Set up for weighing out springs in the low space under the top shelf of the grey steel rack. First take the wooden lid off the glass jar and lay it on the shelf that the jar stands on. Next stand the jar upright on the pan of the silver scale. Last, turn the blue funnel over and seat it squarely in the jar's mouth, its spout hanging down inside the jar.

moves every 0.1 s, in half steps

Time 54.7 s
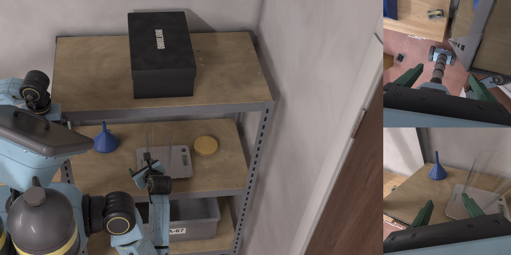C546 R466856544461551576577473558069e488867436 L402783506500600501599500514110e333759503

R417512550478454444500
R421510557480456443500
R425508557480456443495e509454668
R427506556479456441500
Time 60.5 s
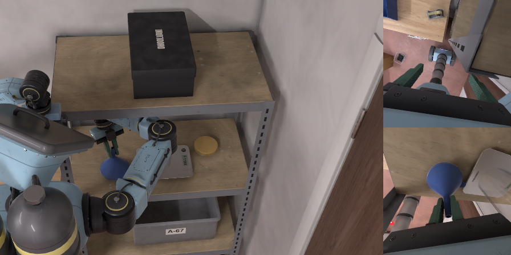C546 R443854549518594471586499550017e492793520 L401783507500600501599500514110e333759503

R505510420499562503500
R504508423501562502500
R502512424500560500500
R502514433498552501500
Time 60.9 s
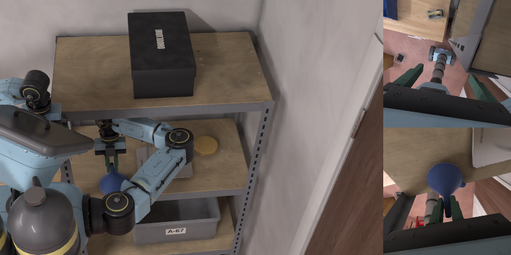C546 R444856532503594466600499506017e506795513 L402783506500600501599500513110e333759503

R501518455499536503500
R502522477500520500500
R500520491500508500500
R499516498500502500519
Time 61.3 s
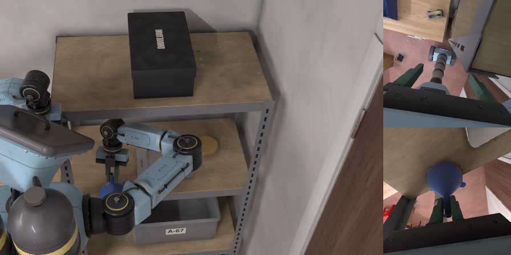C546 R444860525496594466599500488017e511798509 L402783507500600501599500513110e333759503

R500508500500500500500
R500502500
hold
hold
hold
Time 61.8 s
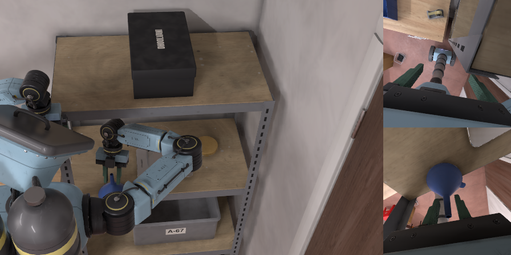C546 R444861525496594466599500488036e511798509 L401783507500600501599500514110e333759503

R498498486
R498494468
R497488446496506502500
R500484434488514503500
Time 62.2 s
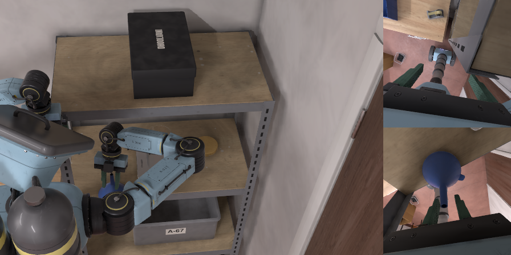C546 R444860517494593464599500485036e513798507 L401783507500600501599500513110e333759503

R510488433473530504500
R521492441459544506500
R527492450451552510500
R527490454450556510497
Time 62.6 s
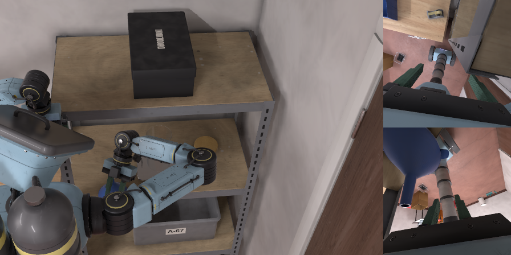C546 R448857504473578443588496453036e523800498 L401783507500600501599500514110e333759503

R528490456449558509500
R525492459448558507500
R524496467446558508500
R522502476447556510500
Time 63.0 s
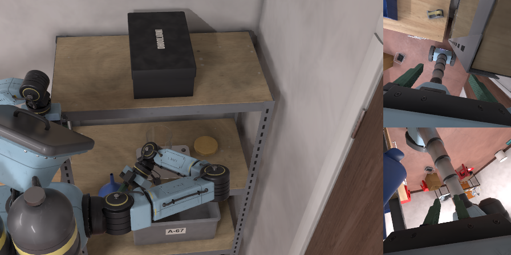C546 R453856496441550437561476425033e533802483 L401783507500600501599500513110e333759503

R517512494446554508500
R512524507445554506500
R510530517443552507500
R512532521444552509500
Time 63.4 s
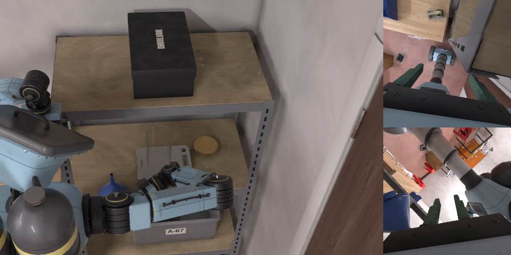C546 R456861498416521451532446422033e536804476 L401783507500600501599500513110e333759503

R513532523444552509500
R514534524443554507500
R513534527443554507500
R515536528443552507500
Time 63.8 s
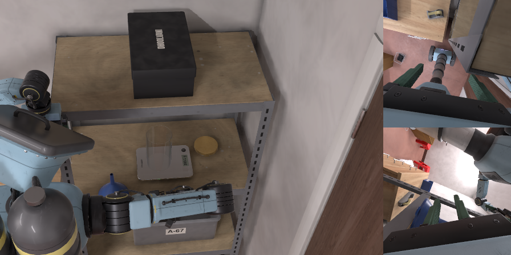C546 R459868503402503480510420441033e536809473 L402783507500600501599500514110e333759503

R515538528443552507500
R518538529445554506497
R520540528445554506500
R521538526448550507500e501504493
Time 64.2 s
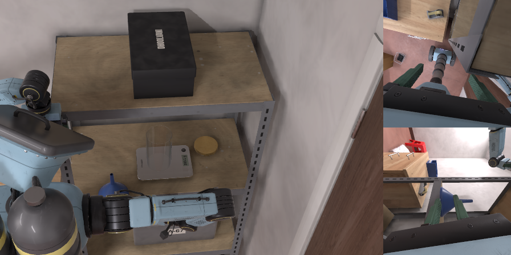C546 R464878510403497525499402482030e536812470 L402783506500600501599500514110e333759503

R517530521459538506500e500504496
R512520516473526504500
R505512506487514501500
hold
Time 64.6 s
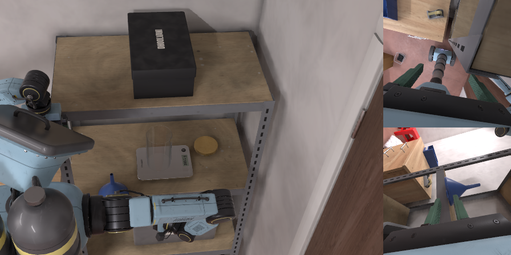C546 R466882513409500541500400500030e536813469 L402783507500600501599500514110e333759503

R500498500500500500500
hold
hold
R489500505500500500497
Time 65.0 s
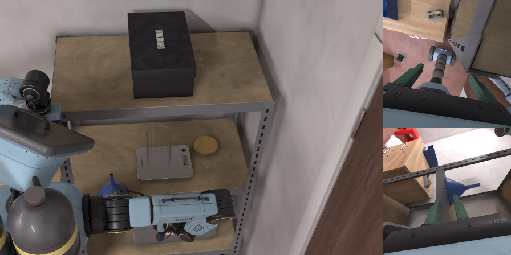C546 R466881513409500541500400500030e536813469 L401783507500600501599500514110e333759503

R478500510500502500500
R469498514500502500494
R465498514500502500493
R468498513
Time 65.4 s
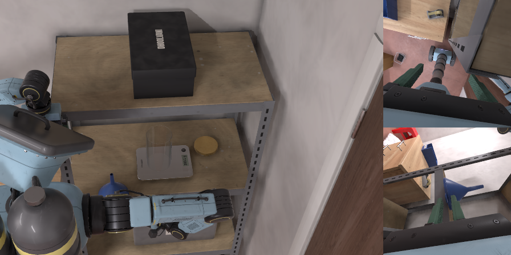C546 R459881516409500542500400500020e535815470 L401783507500600501599500514110e333759503

R476500509500502500500
R486500507
hold
hold
